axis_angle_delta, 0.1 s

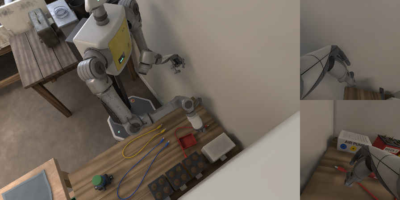R 669 -161 883, 27 20 -94, 60 -80 0, 13, tips 16 30 122, 18 72 123, 7 47 80, -11 43 71. L 464 56 1145, 77 -28 -57, -34 -94 0, 13, tips 16 -30 122, 18 -71 123, 7 -47 80, -11 -43 71. Base. Camera 580 -657 2023, -23 45 -86, 94 32 -9

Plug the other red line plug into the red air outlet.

right position: 0.2 0.2 -0.2; thumb: 0.0 0.0 0.0; index: 0.0 0.0 0.0; middle: 0.0 0.0 0.0; ring: 0.0 0.0 0.1
left position: 0.0 0.0 0.0; gripper: 1.3; thumb: 0.0 0.0 0.0; index: 0.0 0.1 0.0; middle: 0.0 0.0 0.0; ring: 0.0 0.0 0.0
base: 0.0 0.0 0.0
